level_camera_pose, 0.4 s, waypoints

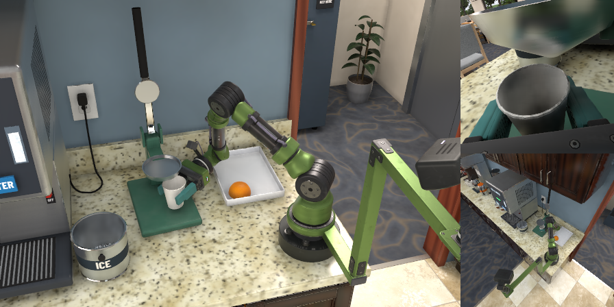R -173 957 1174, -63 17 -76, -77 0 64, 61. Camera 1040, 0 57 82, 100 0 0
R457739544437517424423500564061

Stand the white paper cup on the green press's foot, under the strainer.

R450742544437517425423500564060
